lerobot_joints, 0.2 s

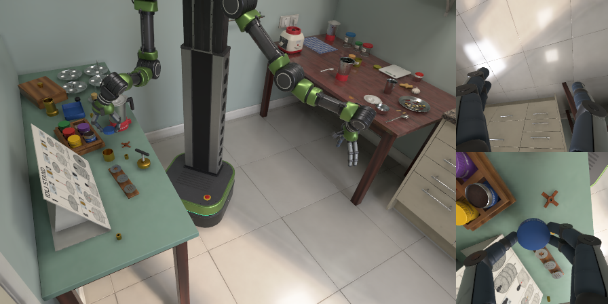R joints -8 1 109 -36 -92 -120, 496 -228 137, 0 0 -100, -51 86 0, 43, tips 0 -29 144, 12 31 147, -12 31 146. L joints 72 45 43 -28 -107 -47, 230 821 126, 6 13 -99, -89 -44 -11, 126, tips 0 75 145, 12 -74 147, -12 -74 147. Torso joints 726. Base. Camera 1406 594 1012, -73 -20 -66, -32 95 6
{"right_j1.pos": -7.7, "right_j2.pos": 1.5, "right_j3.pos": 109.4, "right_j4.pos": -36.2, "right_j5.pos": -92.0, "right_j6.pos": -120.3, "right_grip.pos": 34, "right_thumb_x.pos": 0.0, "right_thumb_y.pos": -29.3, "right_thumb_z.pos": 144.3, "right_index_x.pos": 11.5, "right_index_y.pos": 31.2, "right_index_z.pos": 146.7, "right_middle_x.pos": -11.5, "right_middle_y.pos": 31.0, "right_middle_z.pos": 146.5, "left_j1.pos": 71.7, "left_j2.pos": 44.6, "left_j3.pos": 43.2, "left_j4.pos": -28.1, "left_j5.pos": -107.5, "left_j6.pos": -47.3, "left_grip.pos": 100, "left_thumb_x.pos": 0.0, "left_thumb_y.pos": 75.2, "left_thumb_z.pos": 145.4, "left_index_x.pos": 11.5, "left_index_y.pos": -74.1, "left_index_z.pos": 146.5, "left_middle_x.pos": -11.5, "left_middle_y.pos": -74.1, "left_middle_z.pos": 146.5, "t1.pos": 726.5, "forward.pos": 0.0, "left.pos": 0.0, "turn_left.pos": 0.0}

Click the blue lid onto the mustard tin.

{"right_j1.pos": -0.3, "right_j2.pos": 1.5, "right_j3.pos": 108.4, "right_j4.pos": -35.1, "right_j5.pos": -89.4, "right_j6.pos": -122.6, "right_grip.pos": 23, "right_thumb_x.pos": 0.0, "right_thumb_y.pos": -3.7, "right_thumb_z.pos": 135.0, "right_index_x.pos": 11.5, "right_index_y.pos": 7.2, "right_index_z.pos": 139.7, "right_middle_x.pos": -11.5, "right_middle_y.pos": 7.1, "right_middle_z.pos": 139.5, "left_j1.pos": 71.7, "left_j2.pos": 44.4, "left_j3.pos": 43.6, "left_j4.pos": -28.1, "left_j5.pos": -107.7, "left_j6.pos": -47.4, "left_grip.pos": 100, "left_thumb_x.pos": 0.0, "left_thumb_y.pos": 75.2, "left_thumb_z.pos": 145.4, "left_index_x.pos": 11.5, "left_index_y.pos": -74.1, "left_index_z.pos": 146.5, "left_middle_x.pos": -11.5, "left_middle_y.pos": -74.1, "left_middle_z.pos": 146.5, "t1.pos": 726.5, "forward.pos": 0.0, "left.pos": 0.0, "turn_left.pos": 0.0}
